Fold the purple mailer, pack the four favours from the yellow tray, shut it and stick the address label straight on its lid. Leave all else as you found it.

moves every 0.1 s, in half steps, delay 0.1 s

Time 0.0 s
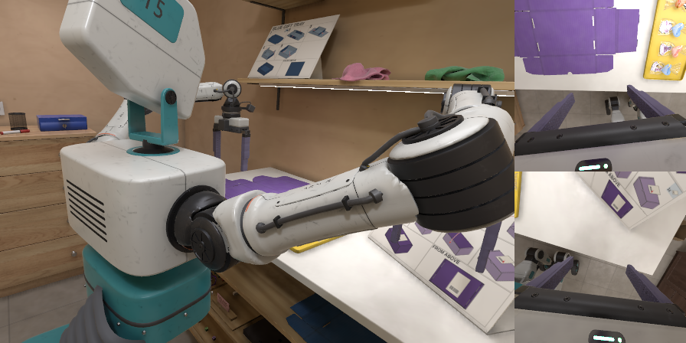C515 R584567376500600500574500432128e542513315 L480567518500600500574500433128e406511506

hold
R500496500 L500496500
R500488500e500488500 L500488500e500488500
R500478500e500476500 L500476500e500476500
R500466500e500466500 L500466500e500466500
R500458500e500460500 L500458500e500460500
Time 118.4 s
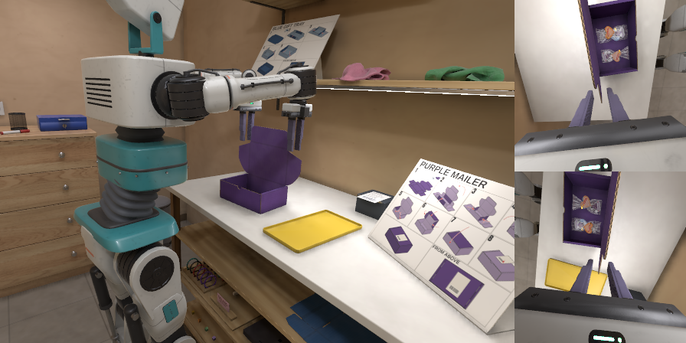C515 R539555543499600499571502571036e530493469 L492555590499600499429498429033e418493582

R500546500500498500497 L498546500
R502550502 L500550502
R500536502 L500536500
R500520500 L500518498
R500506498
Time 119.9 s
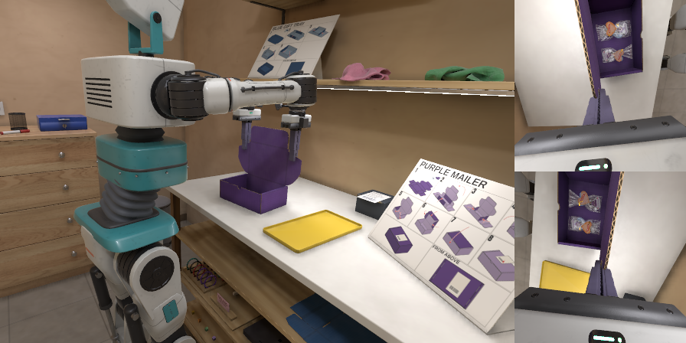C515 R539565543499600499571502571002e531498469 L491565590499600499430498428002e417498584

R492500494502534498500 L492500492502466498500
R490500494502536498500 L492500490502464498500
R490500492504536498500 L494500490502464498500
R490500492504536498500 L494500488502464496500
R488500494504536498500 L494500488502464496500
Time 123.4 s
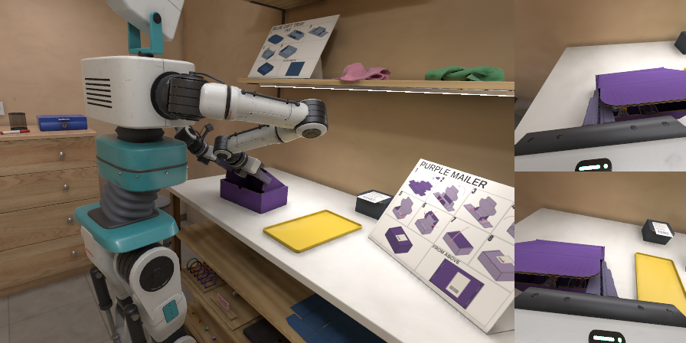C515 R515583528559554560570503428002e536517454 L477583565559554560573497431002e412513587

R496528496518500482500e480570500 L498528494518500482500e516564476
R498518498512500488500e486550492 L498518496512500488500e500552486
R498508500506500494500e492528490 L500510498506500494500e492532496
R498502502e496514492
Re500502498
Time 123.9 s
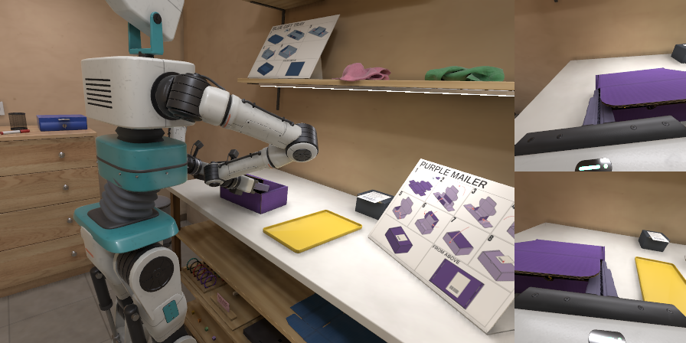C515 R514589527566535567570504429002e531532454 L476589564566535567572496431002e415527582

hold
hold
R500500502498500500518 L500500500500500502518
hold
hold
L502500500
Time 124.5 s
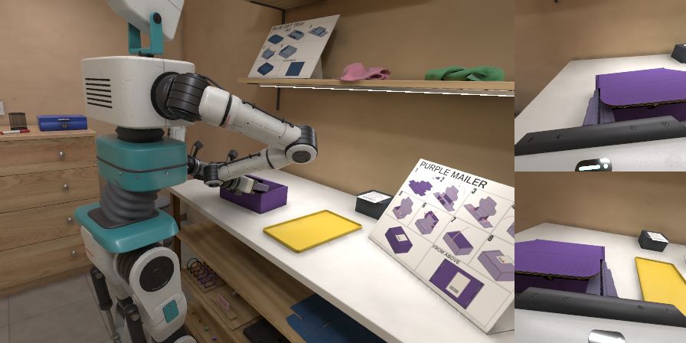C515 R514589527566535566570503429002e531533454 L476589564565535567572497431003e415527582

R502500502
hold
R494496492 L488496494e490508504
R478488476e498520480 L466486480e472528506
R486484460e503524446 L448480493500502502500e440530523
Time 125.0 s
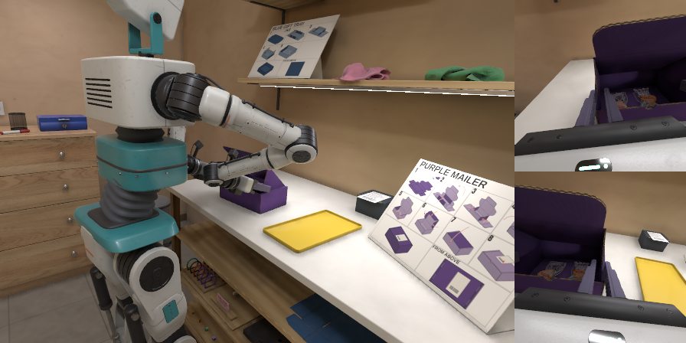C515 R513589527566536566570503429020e531533454 L475589564565536567572497431020e414528582

R521486444500500502500e515506408 L442482533498506506500e393502547
R547490453494500506497e523474398 L457482555498514512500e369470556
R554494475486498514500e525446416 L485480550496522518500e375444547
R550496497482498520500e523432440 L506478538496528520500e394430535
R544498507480498522500e517434456 L512476534494528522500e402430523
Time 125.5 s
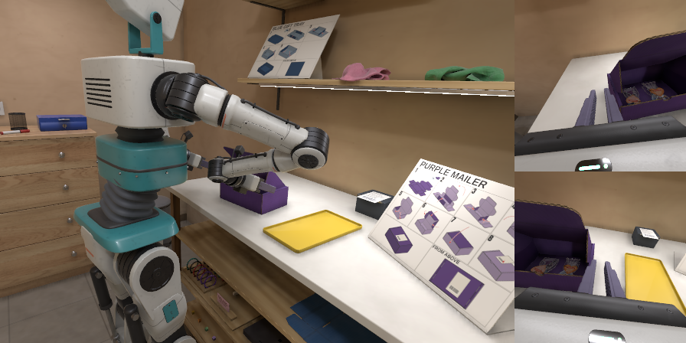C515 R519586516563543565570503429020e535530434 L464583571568544559565501424020e387525593

R540498510480498522494e512438466 L510476534494528524500e410432511
R538496510480498524500e508440472 L510478532494528524500
R538496510480498524500 L510476532494528524500
R538496510480498524500 L510476534492528524500
R538496510480498524497 L510476530492528524503e464436492
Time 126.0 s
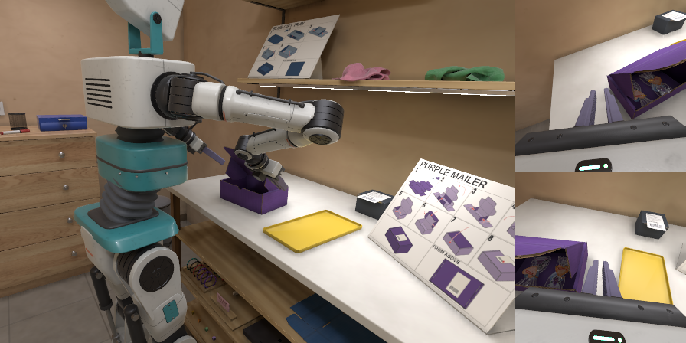C515 R530585518550566555571505430011e538514424 L467577580569562538542509410020e366505596

R536496512480498524500 L508474526494528524500e476450492
R534498516480498524495 L508470518494528524510e490460492
R530500518482496524500 L510468510492528524500e504462494
R526500522484496526500 L510464502492528524521e514460496
R522502528484496526500 L510458494494528524500e526454496
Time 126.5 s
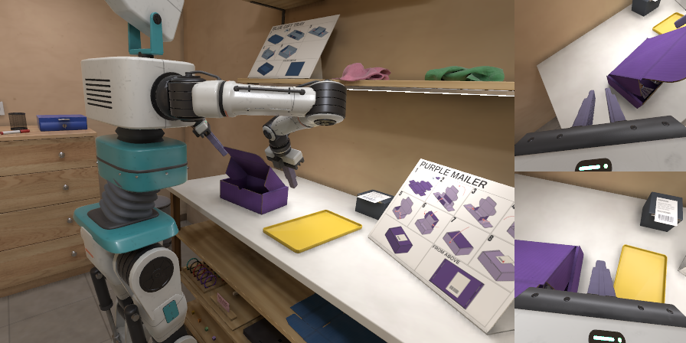C515 R540584522532585543571508430000e539504425 L470569586561578516515509401030e360492594

R520504534486496528500 L508456486494528524515e534454494
R516506538488496528500 L508456480494528524500e540462494
R511508542490494528500 L508452474494528524515e544472497
R509510546492494528500 L508448474494528524500e550476497
R507510548494496530500 L510452474494528524514e558476493
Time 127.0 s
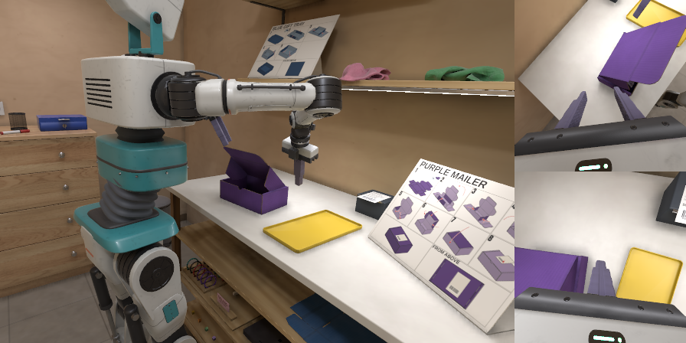C515 R545585532507594532571517432000e539501438 L472556583544590497487504401071e369481593

R505510550494496530500 L512456472494528524500
R497512552498494528500 L516462468494528524512
R487516556502494528500 L522470464494528524500
R475522558506496528500 L528484458494528524510
R461528560512498526500 L535496454494528524500
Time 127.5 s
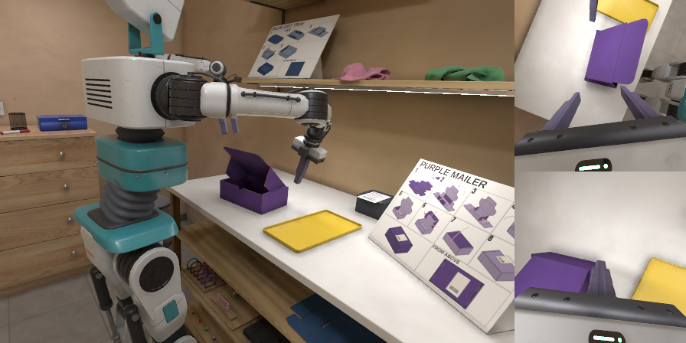C515 R545588547479594528567535435000e535510458 L476545575520596483462492408097e388476590

R449532559516500522500e478542536 L543508449494526524508e608506463
R441532559520500520500e482542524 L551518441494526522500e619514453
R437530555520500518500e482544518 L555528439494528522508e621528439
R439530549518502516500e482544516 L557530441494528522500e623540423
R448526539514502512500e486532514 L553528447496524520505
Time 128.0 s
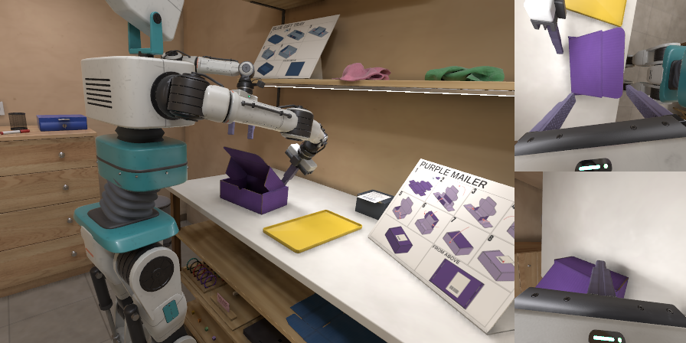C515 R530596562459582540558558443000e529522469 L489547560492596475442475422123e419480578

R456522527508500506500e488520510 L543522455498520516500
R470514516 L528516468498512510500
R482506508 L516508484500506504500
R494502504 L506504496
hold
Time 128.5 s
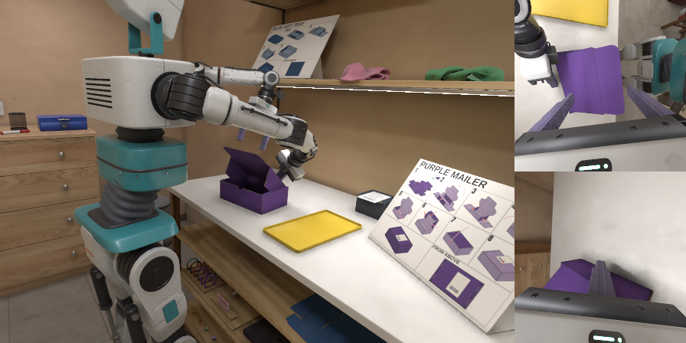C515 R520601569454576545554564446000e526528471 L498553549475593474435464433128e440490558

L502500500500500500500
hold
hold
hold
hold
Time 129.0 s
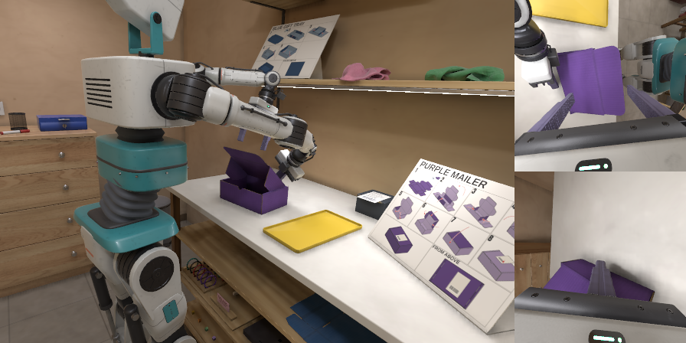C515 R520601569454576545555564446000e526528471 L498553549475593474434464434128e441490558

hold
L500500502
hold
L500500502
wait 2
R494500490500498500500 L488536482498498502500
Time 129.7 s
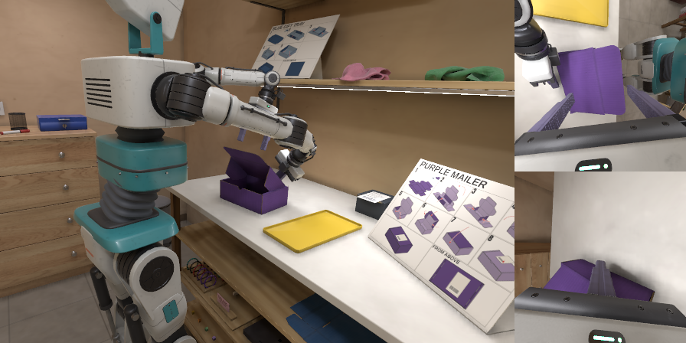C515 R520601570454576545555564446000e526528471 L498553549475593474435464433128e441490558

R488500482 L480570468496496506500
R490502486500498500500 L484562476496498504500
R494502494 L496538492
L500530500
L498532500
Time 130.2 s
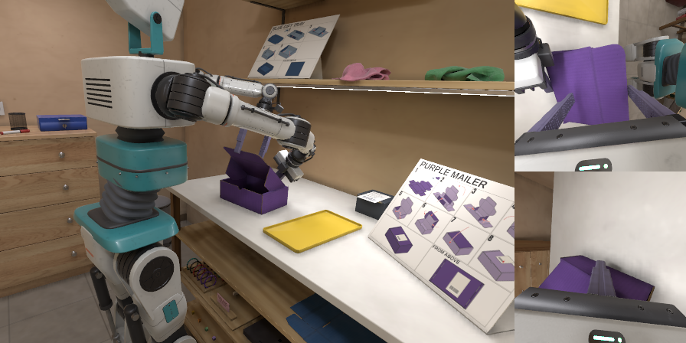C515 R518601567454576545555564447000e528528468 L496565545473592472436461433128e439495562

L500532502506500494500e488494514
R496502498 L504532504514498486500
L506530508522498480500
L510530510528498474500
L512530516530498472500
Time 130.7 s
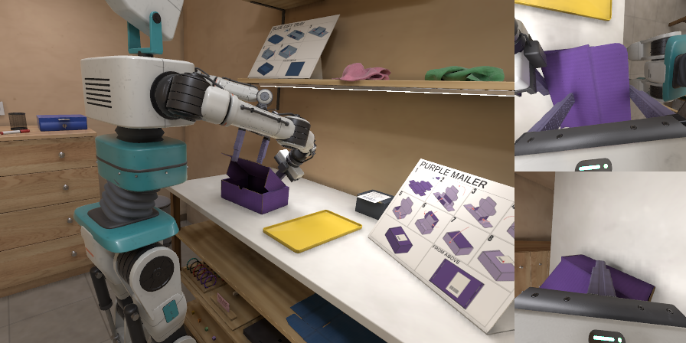C515 R519601567454576545556564447000e528527468 L494572543479595478433470432128e435493566

L514530518526498474500
L518530520522498478500e488476504
L522532524520498480492
L526530526518500482500
L526528528516500486484
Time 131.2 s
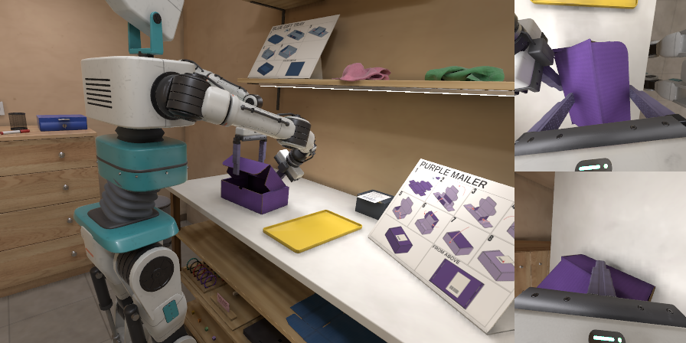C515 R519601567454576545555564447000e528527468 L497580546500600500431499428128e431486570

L528524528510500490500
L526520528
L520514522500498500500
L510506512496498504516
L490486488494500506500
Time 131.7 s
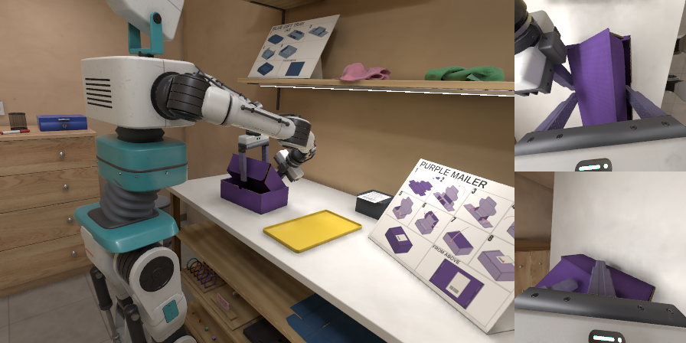C515 R518601567454576545555564447000e528527468 L503586553506600506431508428112e433490569

L472466470e488468504
L468456466508500494500e480438500
L472454470518500484500e476424494
L474456474522500478500e476422486
L474456474520500480500e478426478
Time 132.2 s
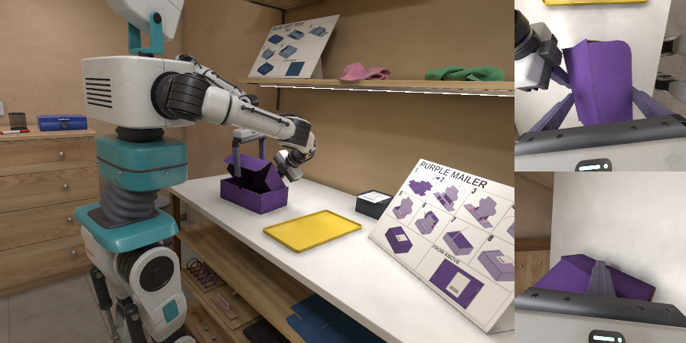C515 R518601567454576545555565447000e528527468 L498577547509599510431513428128e429480569

L474456476514500488500
L480458480
L490472490492500508500
L498486498482500518500
L502494504478500522500
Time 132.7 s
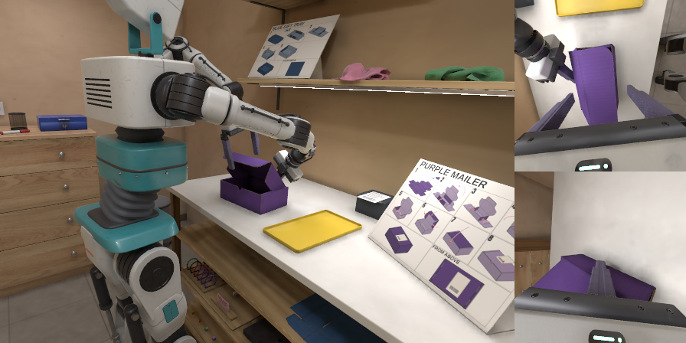C515 R518601567454576545555565447000e528528468 L492566541518597519433526430128e424468566

L504494502476500522500
L504494502476500522500
L504492504478500522500
L510480510476500524500
L516470516476500522460e532532482
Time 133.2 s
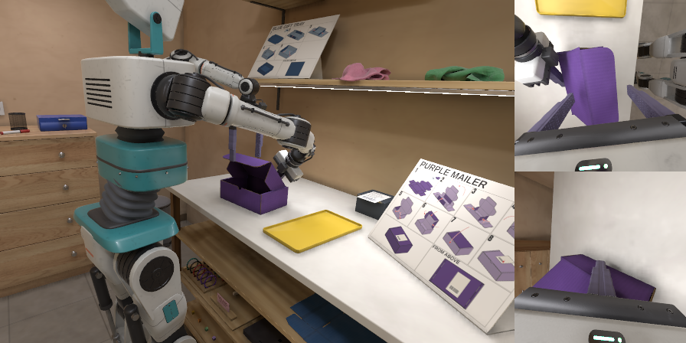C515 R518601567454576545555564447000e528528468 L493564542497600497431495428128e427478570

L516474516490500510460
L512482512504500496460
L506488506508498494471
L504494504506498496500
L502500504502500498500
